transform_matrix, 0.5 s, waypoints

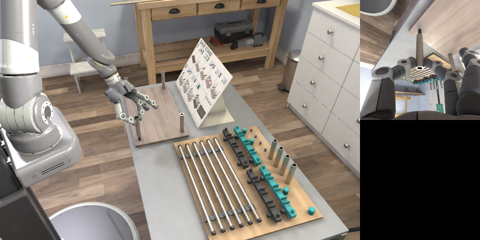R 429 54 144, 18 -46 -87, 95 32 3, 13, tips 0 -20 175, 30 94 176, 0 16 178, -30 98 175. Base. Camera 49 -799 900, 45 62 -64, 81 -59 -1
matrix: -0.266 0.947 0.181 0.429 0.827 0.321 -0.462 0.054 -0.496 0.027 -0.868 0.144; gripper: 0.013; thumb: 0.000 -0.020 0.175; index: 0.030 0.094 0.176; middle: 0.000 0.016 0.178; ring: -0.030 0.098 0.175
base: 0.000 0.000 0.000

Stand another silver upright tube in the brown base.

matrix: -0.264 0.947 0.184 0.429 0.832 0.320 -0.453 0.054 -0.487 0.033 -0.872 0.116; gripper: 0.000; thumb: 0.000 -0.010 0.171; middle: 0.000 -0.002 0.170
